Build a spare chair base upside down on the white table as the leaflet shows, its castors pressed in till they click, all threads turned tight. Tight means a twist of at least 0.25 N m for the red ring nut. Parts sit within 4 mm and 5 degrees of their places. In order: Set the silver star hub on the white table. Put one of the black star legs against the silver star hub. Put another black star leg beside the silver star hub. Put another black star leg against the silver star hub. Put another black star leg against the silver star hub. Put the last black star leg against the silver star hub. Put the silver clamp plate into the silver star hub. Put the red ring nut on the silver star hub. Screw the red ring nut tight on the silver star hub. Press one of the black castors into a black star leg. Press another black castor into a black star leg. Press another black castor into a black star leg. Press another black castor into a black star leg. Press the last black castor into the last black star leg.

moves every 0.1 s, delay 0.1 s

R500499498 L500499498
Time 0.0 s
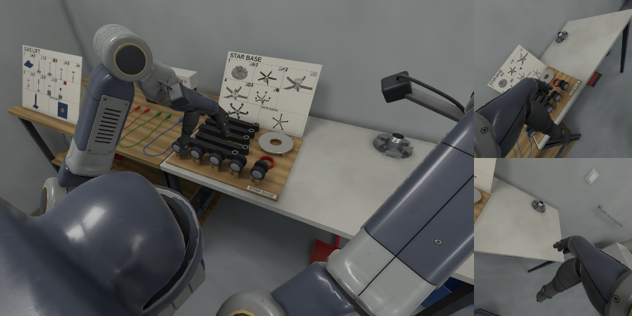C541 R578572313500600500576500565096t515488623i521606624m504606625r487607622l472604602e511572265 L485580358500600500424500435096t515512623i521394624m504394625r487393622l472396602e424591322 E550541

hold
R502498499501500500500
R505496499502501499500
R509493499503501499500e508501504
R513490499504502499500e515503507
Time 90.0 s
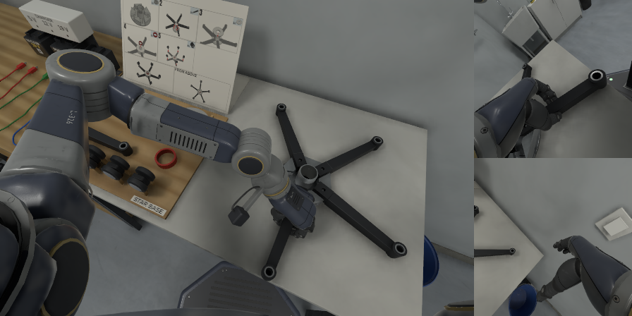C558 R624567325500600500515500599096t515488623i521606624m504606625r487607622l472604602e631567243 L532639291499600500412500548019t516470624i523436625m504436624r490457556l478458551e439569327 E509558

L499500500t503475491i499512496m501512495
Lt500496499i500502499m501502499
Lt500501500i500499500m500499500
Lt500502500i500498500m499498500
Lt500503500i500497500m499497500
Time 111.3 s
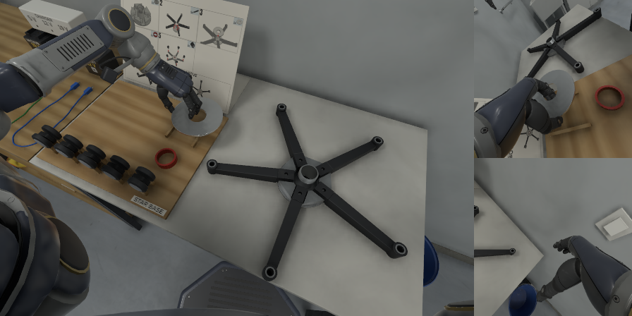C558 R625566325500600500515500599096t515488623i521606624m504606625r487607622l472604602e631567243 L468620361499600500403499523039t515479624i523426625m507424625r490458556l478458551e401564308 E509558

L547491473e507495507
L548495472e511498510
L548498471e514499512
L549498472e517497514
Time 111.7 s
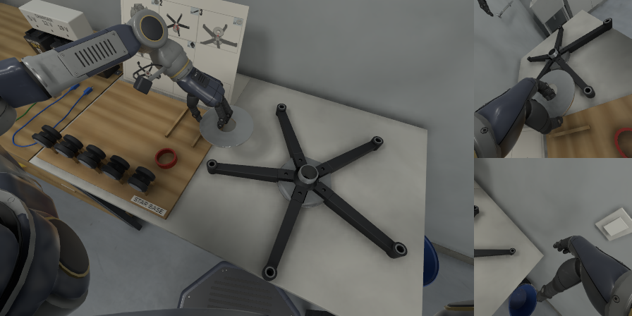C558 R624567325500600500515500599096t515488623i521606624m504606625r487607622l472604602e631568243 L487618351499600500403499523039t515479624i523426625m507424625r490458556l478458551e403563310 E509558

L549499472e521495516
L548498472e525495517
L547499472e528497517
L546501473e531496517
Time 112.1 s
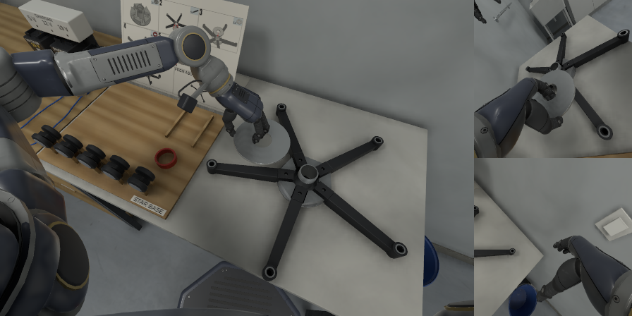C558 R624567325500600500515500599096t515488623i521606624m504606625r487607622l472604602e631567243 L509618339499600500403499523039t515479624i523426625m507424625r490458556l478458551e412560317 E509558

L542502475e531496516
L537503478e531498513
L532504481e526500510
L526505484e525501508
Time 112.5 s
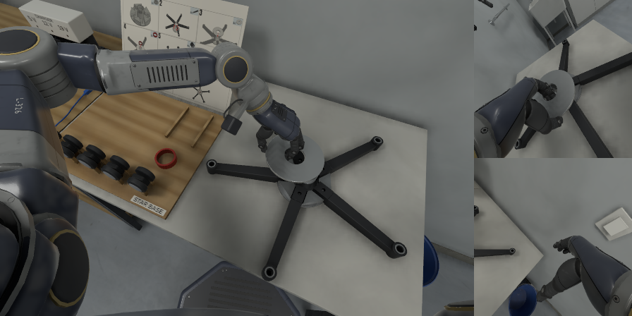C558 R624567325500600500515500599096t515488623i521606624m504606625r487607622l472604602e631568243 L527620329499600500403499523039t515479624i523426625m507424625r490458556l478458551e426558324 E509558

L519507487e519503506
L513509491e513505503
L507508495e509504502
hold
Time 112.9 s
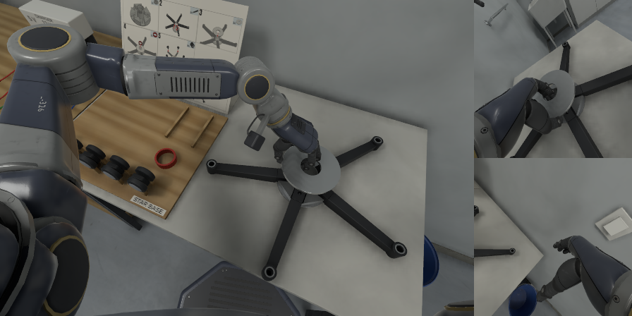C558 R624567325500600500515500599096t515488623i521606624m504606625r487607622l472604602e631567243 L535623325499600500403499523039t515479624i523426625m507424625r490458556l478458551e434559327 E509558

hold
hold
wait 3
L498499499
hold
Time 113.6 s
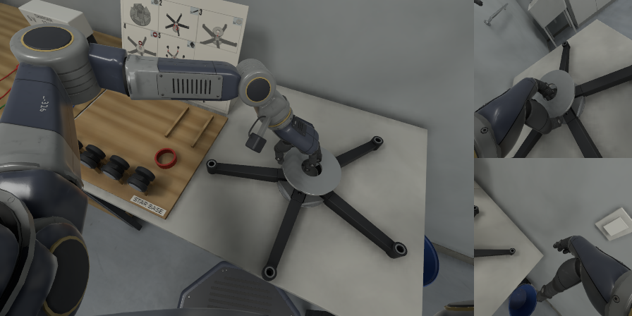C558 R624567325500600500515500599096t515488623i521606624m504606625r487607622l472604602e631567243 L536624325500600500403500523039t515479624i523426625m507424625r490458556l478458551e435559327 E509558

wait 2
L499499500
L500501500
L500503500
L499504500
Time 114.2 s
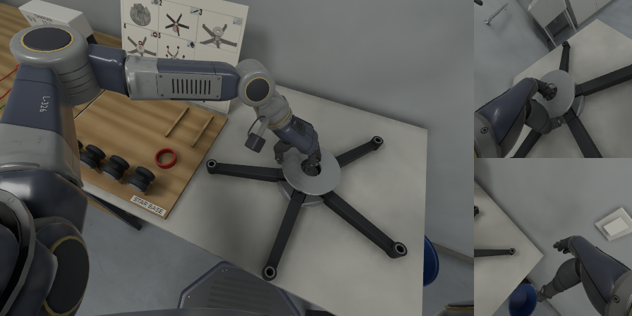C558 R624567325500600500515500599096t515488623i521606624m504606625r487607622l472604602e631567243 L536624325500600500403500523039t515479624i523426625m507424625r490458556l478458551e435559327 E509558

L499504499500500501500
L500504499501500502500
L501503499501500505500
L501500499502500508500
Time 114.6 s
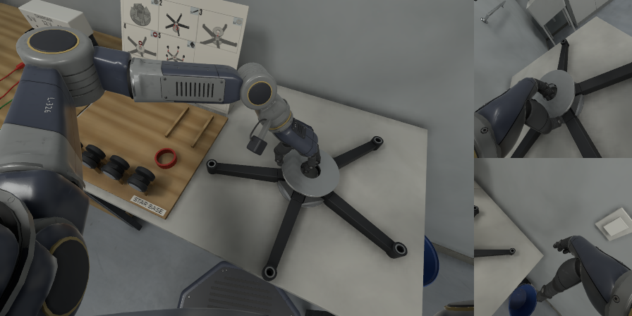C558 R624567325500600500515500599096t515488623i521606624m504606625r487607622l472604602e631567243 L536627325498600501403498523039t515479624i523426625m507424625r490458556l478458551e437560327 E509558

L501499498503500510500t503460485i500521495r500499499
L502499498503500511500
L502499498503500512500e527483501
L501500498503500511500
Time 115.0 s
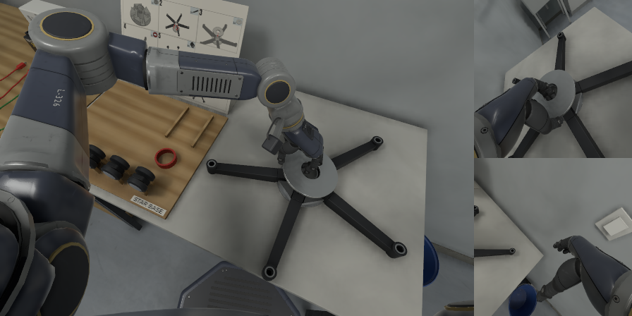C558 R624567325500600500515500599096t515488623i521606624m504606625r487607622l472604602e631567243 L537626325484599504404483523039t514480624i524426625m507425625r490457556l478458551e445554329 E509558

L500500498
L498501498500500502500
L498501498500500501500
hold
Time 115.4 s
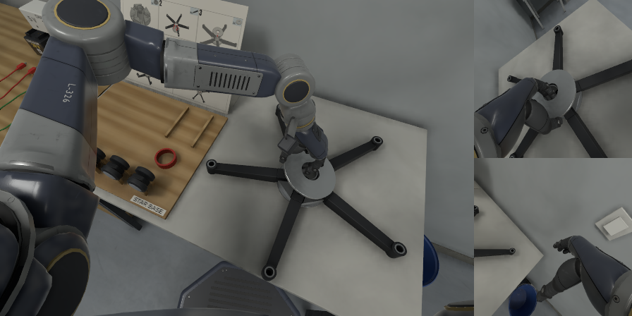C558 R624567325500600500515500599096t515488623i521606624m504606625r487607622l472604602e631568243 L537625325474596506406473522039t513480624i524427625m507424625r490457556l478458551e451550329 E509558

L499499499500500499500
Lt506459484i498519495m498522493
hold
hold
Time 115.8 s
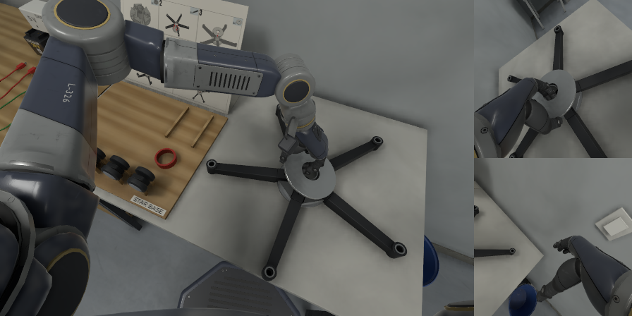C558 R624567325500600500515500599096t515488623i521606624m504606625r487607622l472604602e631567243 L537625325474596506406474522039t514480624i524426625m507424625r490457556l478458551e451550329 E509558

L499500499500500500500t505465488i499517496m498519494
Lt501485497i500507499m499508498
Lt499500500i500499500m500499500
Lt499502500i500498500m500498500
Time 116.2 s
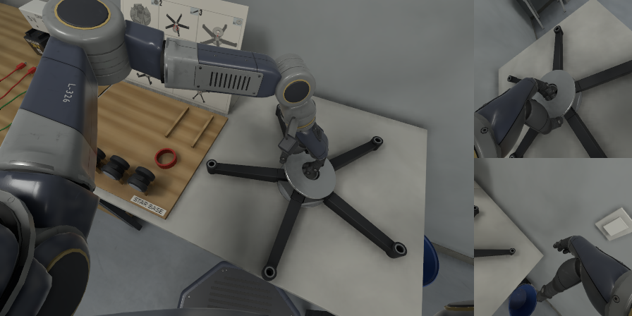C558 R624567325500600500515500599096t515488623i521606624m504606625r487607622l472604602e631567243 L537625325474596506406474522040t515480624i524426625m507424625r490457556l478458551e451550329 E509558

Lt500502500i500496500m500496500
Lt500502499i500496500m500495500
Lt501507499i500493500m500492500r500501504l500501503
Lt501505500i500496500m500491500
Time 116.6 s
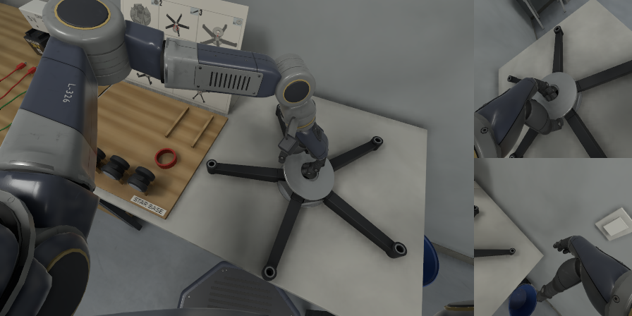C558 R624567325500600500515500599096t515488623i521606624m504606625r487607622l472604602e631568243 L537625325474596506406474522046t514483624i524422625m507423625r490457556l478458551e451550329 E509558

Lt501503501i500499500m500491501r500502507l501502506
Lt500499501m500499500r500501504l500501504
Lm500505500r500500502l500500503
Lr500500502l500500502
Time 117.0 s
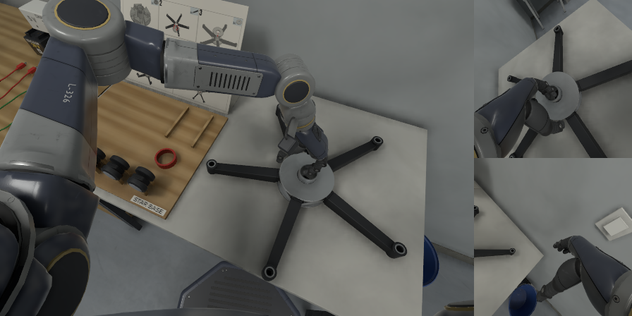C558 R624567325500600500515500599096t515488623i521606624m504606625r487607622l472604602e631568243 L537626325474596506406474522057t515488625i524419625m507414625r490459562l478460556e451550329 E509558

hold
hold
L497492500499501497500t500503500i500497500m500497500r500500502l501500501
L492484501499501494500t500508500i500492500m500492500
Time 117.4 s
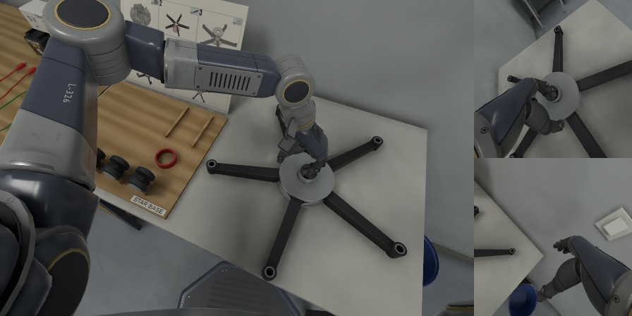C558 R624567325500600500515500599096t515488623i521606624m504606625r487607622l472604602e631567243 L537626325474596506406474522053t515487625i524420625m507419625r490459564l478460558e451550329 E509558

L481483506498499492500l500500501
L470486512498496491500r500501501l500501501e456502494
L460490521498491491500e448503489
L454492528499487492500e445507484
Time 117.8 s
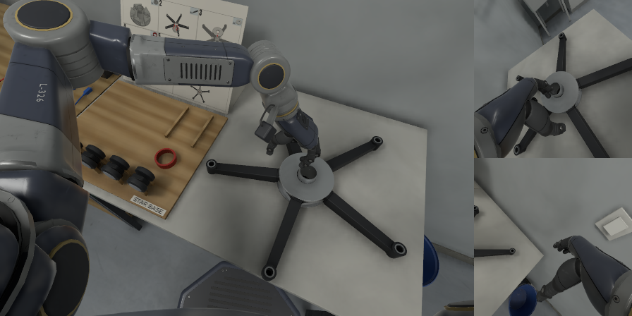C558 R624567325500600500515500599096t515488623i521606624m504606625r487607622l472604602e631567243 L530619328485599503403485521067t515494625i524412625m507412625r490459565l478461559e437550327 E509558

L449495531499482492500e442508477
L445498531499478492500e442506470
L443499525500476495500e450498467
L442499517501476499500e457490465
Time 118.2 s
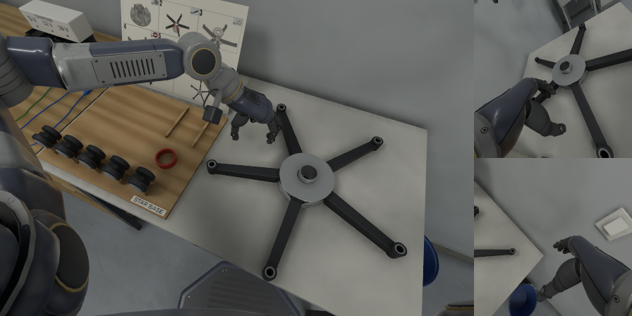C558 R624567325500600500515500599096t515488623i521606624m504606625r487607622l472604602e631568243 L509617341498600500400498494068t515495625i524412625m507411625r490460566l479461560e411553316 E509558

L440500506500476500500e461484460
L439502497500476500500
L439504489500477501500
L441507484500478501500e471486447
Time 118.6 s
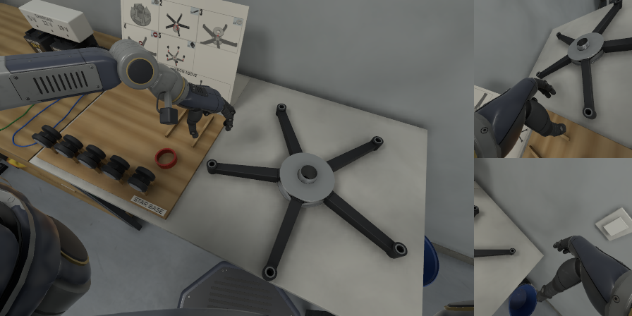C558 R625567325500600500515500599096t515488623i521606624m504606625r487607622l472604602e631568243 L482617344500600500409500458068t515495625i524412625m507411625r490460566l479461560e393547297 E509558

L447513485500480500500e479488452
L455517488500484500500e486495462
L466521492499489501500e491503476
L476524496499494501500e495509489
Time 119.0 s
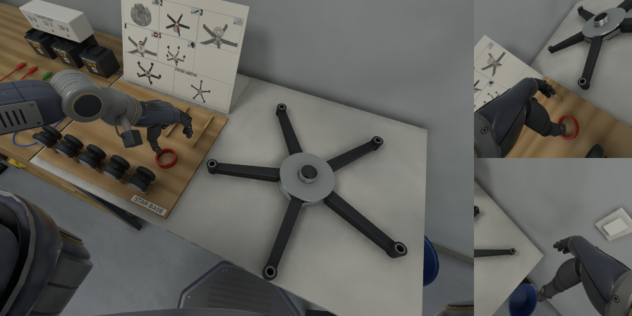C558 R625567326500600500515500599096t515488623i521606624m504606625r487607622l472604602e631568244 L459623339500600500426500433068t515495625i524412625m507411625r490460566l479461560e383543276 E509558

L486522499500497500500
L494518499
L497510499
L499503499
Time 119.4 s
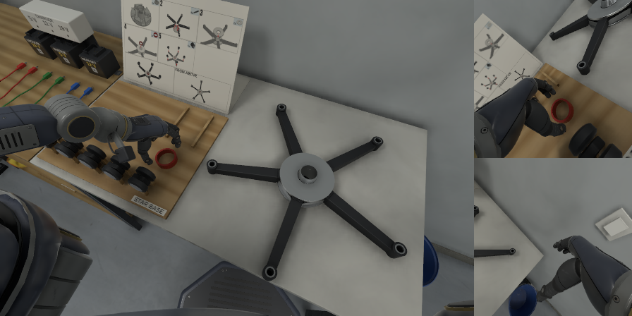C558 R625567326500600500515500599096t515488623i521606624m504606625r487607622l472604602e631568243 L452632337500600499430499428068t515495625i524412625m507411625r490460566l479461560e381548273 E509558

hold
hold
hold
hold
L501503500500499500500
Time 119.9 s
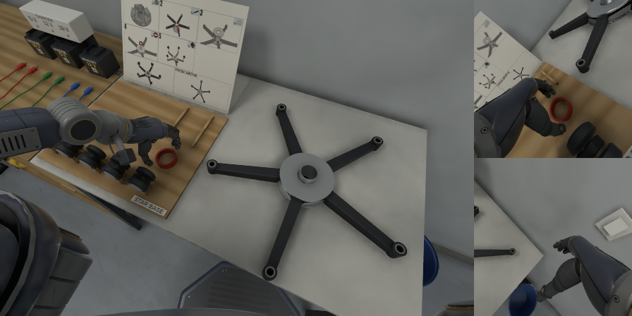C558 R625567326500600500515500599096t515488623i521606624m504606625r487607622l472604602e631568243 L452633337500600499430499428068t515495625i524412625m507411625r490460566l479461560e381548273 E509558

L502507501
L502510500501499500500
L500510499
L500508499e501504504
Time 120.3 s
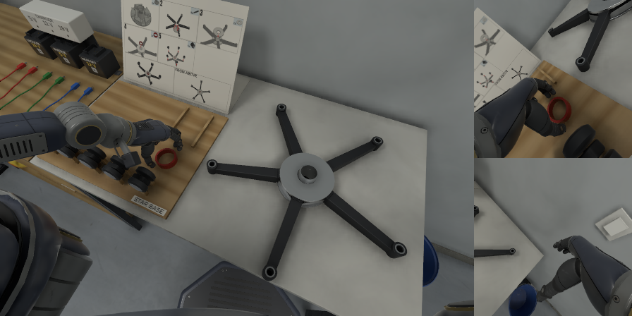C558 R625567326500600500515500599096t515488623i521606624m504606625r487607622l472604602e631568243 L453637338499600500431499427068t515495625i524412625m507411625r490460566l479461560e381550274 E509558

L500506499e501502504
L499504499
L499501499
hold
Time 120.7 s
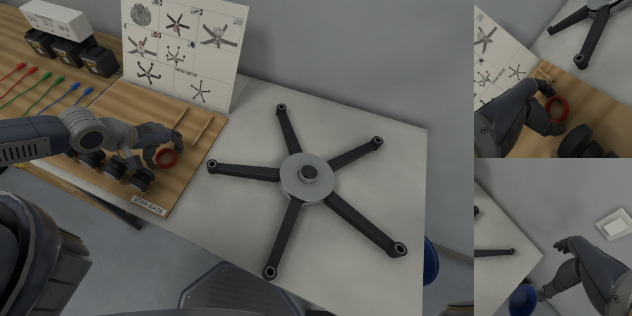C558 R625567326500600500515500599096t515488623i521606624m504606625r487607622l472604602e631567243 L453639338499600500431500427068t515495625i524412625m507411625r490460566l479461560e381551275 E509558

hold
Lt500493500i500508500m500508500
Lt500489500i500512500m500512500
Li500512500m500512500
Lt500496500m500511500
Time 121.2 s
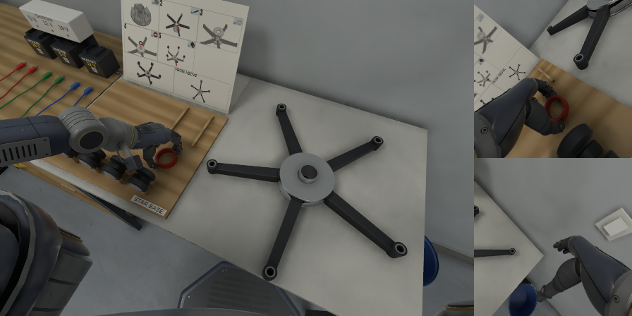C558 R625567326500600500515500599096t515488623i521606624m504606625r487607622l472604602e631567243 L453639338499600500431500427055t515489625i524419626m507419625r490460566l479461560e381551275 E509558

Lt501486498i499506499m499505498r500499499l500500499
Lt503468494i498512498m499511496r500500497l501500497
Lt504454487i498518496m499516494
Lt504458488i498520496m500518494r500500497
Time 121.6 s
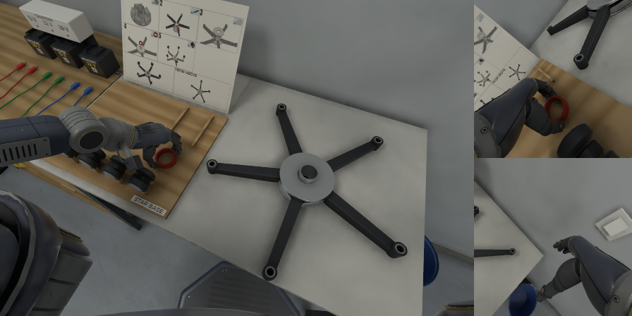C558 R625567326500600500515500599096t515488623i521606624m504606625r487607622l472604602e631567243 L453639338499600500431500427052t515487624i524421625m506420625r491460564l479461557e381551275 E509558

Lt503456487i498524495m500522494r500500497l501500497
hold
Lr500500497
Lt504456486r499500497l500500498
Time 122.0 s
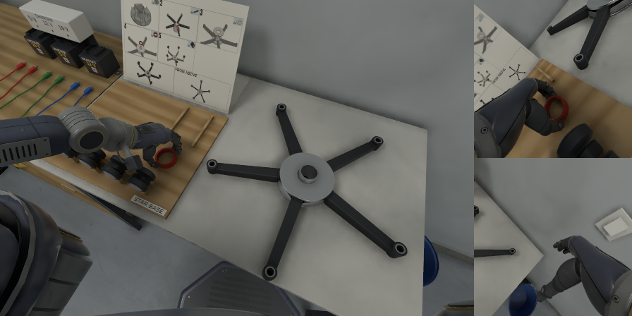C558 R625567326500600500515500599096t515488623i521606624m504606625r487607622l472604602e631567243 L453639338499600500431500427051t514487625i524421625m507421625r491460561l480461555e381551275 E509558

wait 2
Lt505456486m499522493r500499498l500499499
hold
L501500500
Lr500499499l500499499
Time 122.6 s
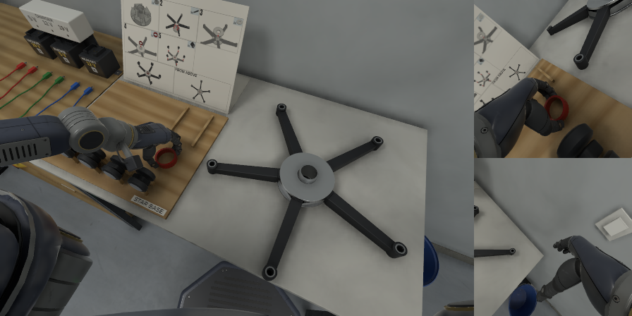C558 R625567326500600500515500599096t515488623i521606624m504606625r487607622l472604602e631567243 L453639338499600500431500427051t514487625i524421625m506421625r490460558l479460552e381551275 E509558

hold
hold
L500490499r500498499l500499499
L501480499
